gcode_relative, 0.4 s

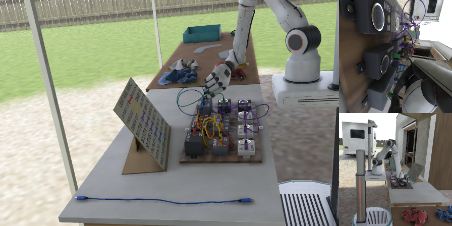R 527 -91 79, 83 14 -54, -17 99 0, 0, tips 23 52 155, 26 78 157, 10 64 89, -15 61 79, -32 60 72. Base. Camera 337 1661 687, 20 -91 -36, -98 -17 -11

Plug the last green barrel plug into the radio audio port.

G91 G1 X-0.1 Y-0.4 Z1.8 A0.0 B0.0 C0.0 S0.3
M100 (thumb) 0.1 -2.1 0.8
M100 (index) -0.1 2.3 1.7
M100 (middle) 0.0 0.0 1.1
M100 (little) 0.3 -0.9 1.0
